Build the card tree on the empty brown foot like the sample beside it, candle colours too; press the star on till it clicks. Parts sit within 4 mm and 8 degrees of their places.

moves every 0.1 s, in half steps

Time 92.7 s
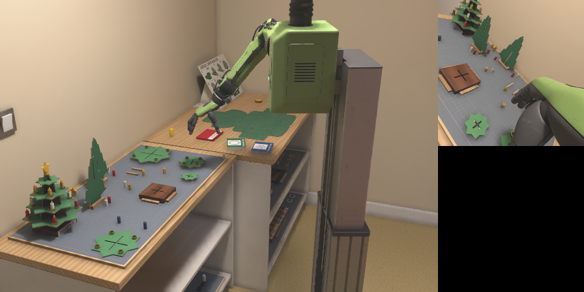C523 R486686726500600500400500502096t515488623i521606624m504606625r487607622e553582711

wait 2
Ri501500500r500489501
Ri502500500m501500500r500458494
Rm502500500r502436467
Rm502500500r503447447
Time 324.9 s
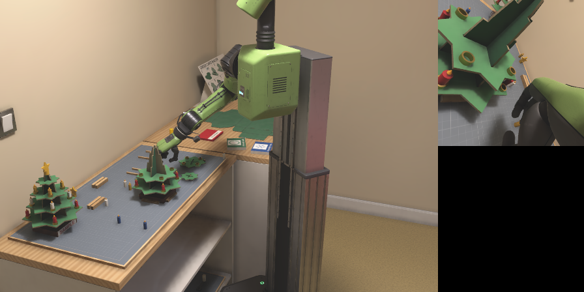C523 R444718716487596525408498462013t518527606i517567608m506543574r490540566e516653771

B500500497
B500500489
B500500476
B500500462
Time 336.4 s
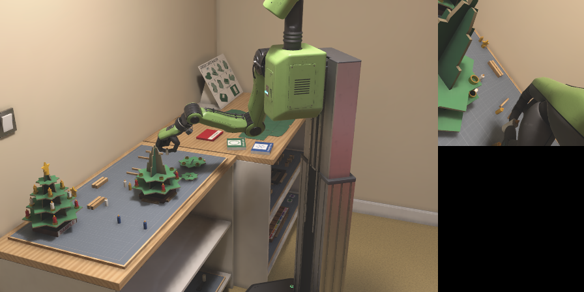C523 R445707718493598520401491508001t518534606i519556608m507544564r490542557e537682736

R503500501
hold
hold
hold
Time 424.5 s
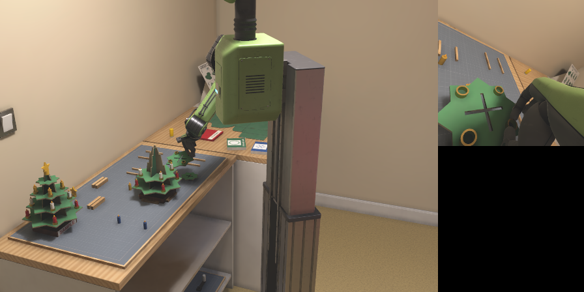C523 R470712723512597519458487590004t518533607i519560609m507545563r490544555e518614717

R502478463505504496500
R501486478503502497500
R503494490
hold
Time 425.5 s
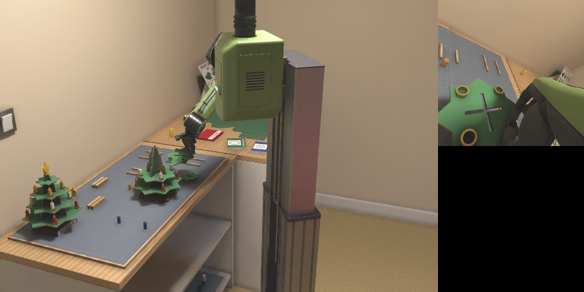C523 R470706718514597521459486590004t518533607i519560609m507545563r490544555e520612716

R500456500e502458499
R500468500e500470500
hold
hold
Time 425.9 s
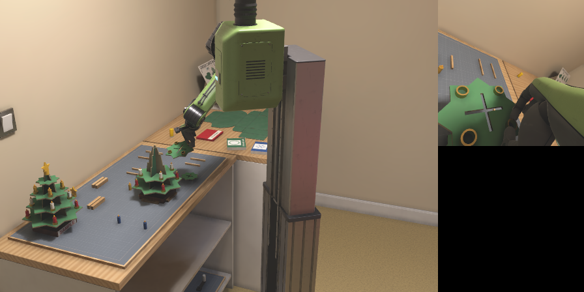C523 R470699719514597521459486590004t518533607i519560609m507545563r490544555e520606716

hold
hold
hold
B500500494
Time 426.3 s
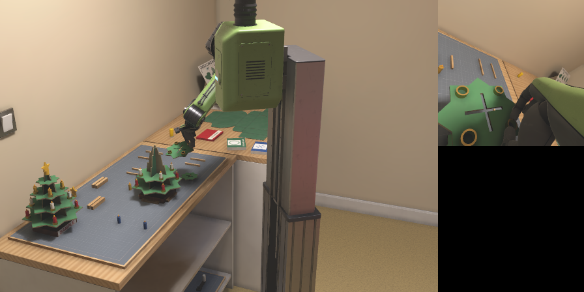C523 R470699719514597521459486590004t518533607i519560609m507545563r490544555e520606716

B500500481
B500500468
R503500501 B500500468
B500500481
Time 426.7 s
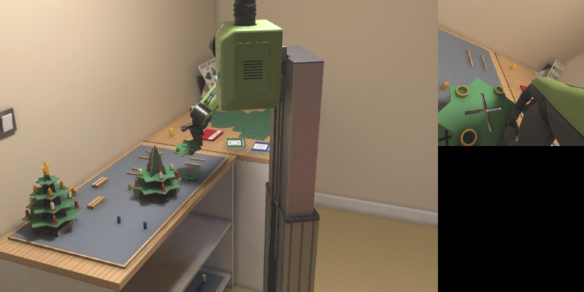C523 R480699723516597520466486593004t518533607i519560609m507545563r490544555e528606716

hold
hold
hold
Ri506475480
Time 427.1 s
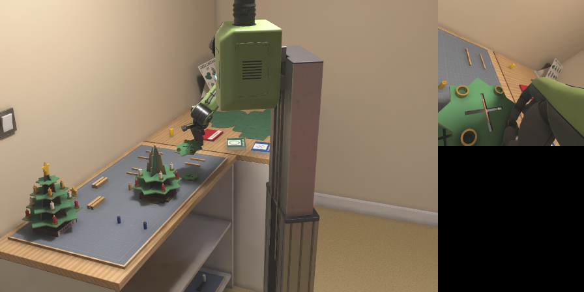C523 R480699723516597520466486593004t518533607i519560609m507545563r490544555e529606716

hold
hold
R499500498
hold
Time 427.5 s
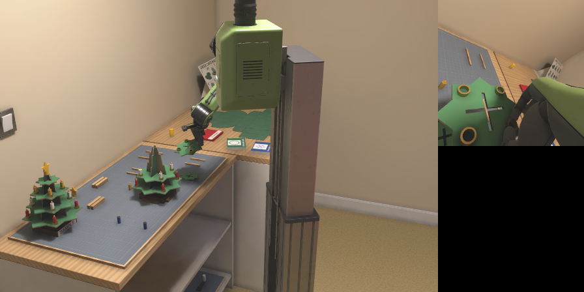C523 R480699723516597520466486593004t518533607i518560609m507545563r490544555e529606716

hold
hold
R492496497501500502500
R479492492502500504500
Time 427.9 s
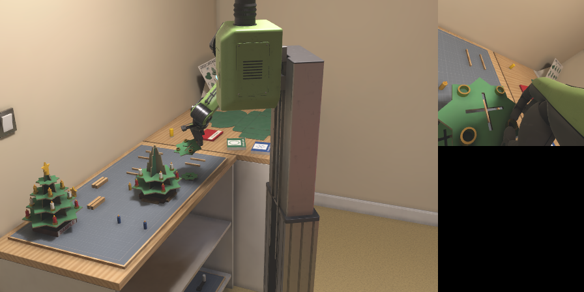C523 R479699723515597520466486593004t518533607i518560609m507545563r490544555e529606716

R458484484501500506500
R439476477501500508500
R423466469501502513500
R417458465501502513500
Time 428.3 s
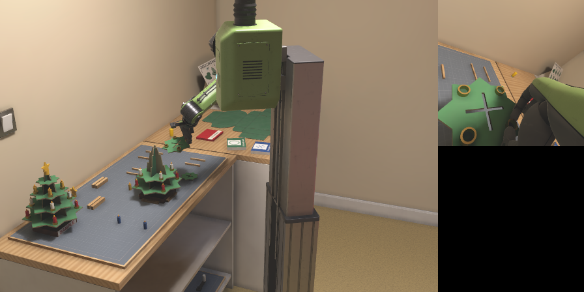C523 R465693718509597521468483593004t518533607i518560609m507545563r490544555e526612715

R414450464501502513500
R416446463499502513500
R417446460498502514500
R420448457495502513500
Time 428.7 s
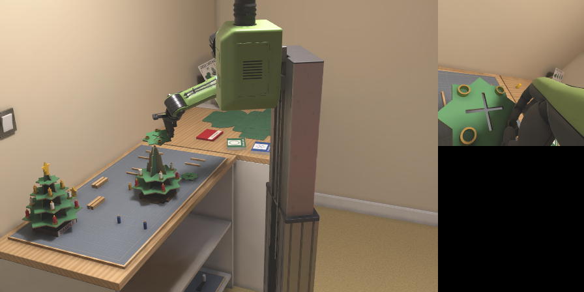C523 R448683709500598520471481594004t518533607i518560609m507545563r490544555e520621711

R425460450490504511500
R434474444486504508500
R445488445483502505500
R457498453486500502500
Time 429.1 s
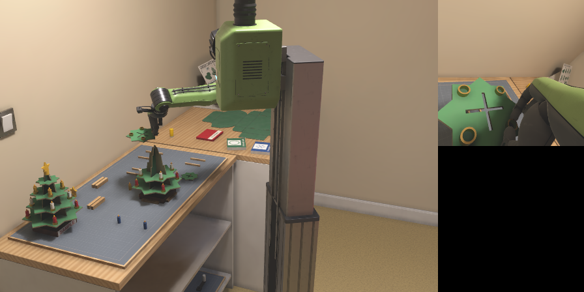C523 R435678698496599510474489596004t518533607i518560609m507545563r490544555e512634702

R472504466490500502500
R484502479492500501500
R493502490
hold
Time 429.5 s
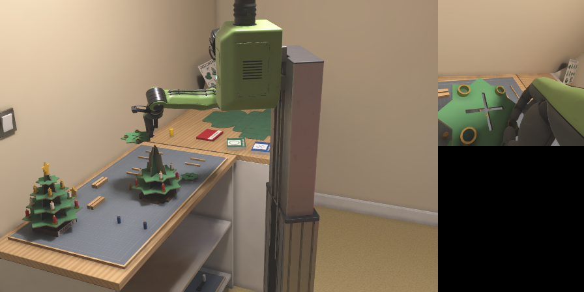C523 R432679694496600506474493596004t518533607i518560609m507545563r490544555e509639697

hold
hold
R509502496501496502500t502525483i506475479
R523504492501492502500
R545508482500484500500
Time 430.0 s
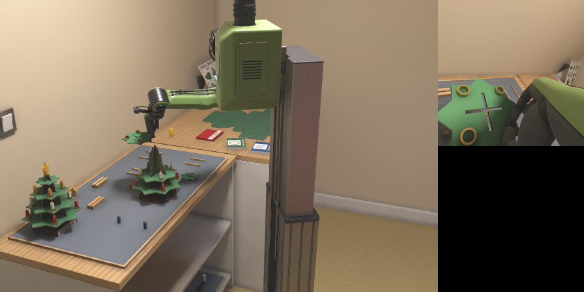C523 R433679694495600506472493596004t518533607i518560609m507545563r490544555e511638698

R561512475497480499500
R563512470496480500500
R555508471495482498500
R538504477497486497500
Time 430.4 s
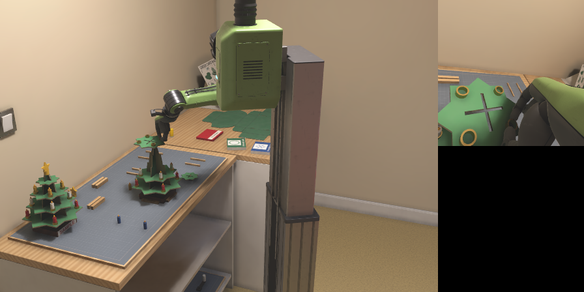C523 R446681688495600503459495591004t518533607i518560609m507545563r490544555e522631703

R521502484497492499500
R509502491
hold
R501502497499500498500
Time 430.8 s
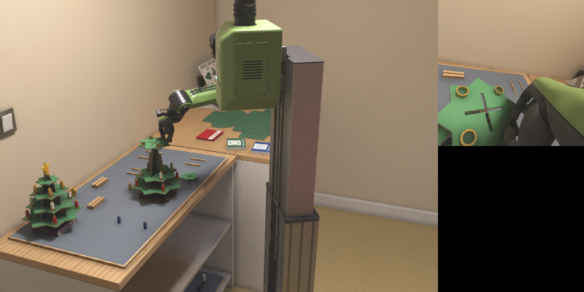C523 R448682687495600501456497590004t518533607i518560609m507545563r490544555e524629704

hold
R500500500500500500500
hold
hold
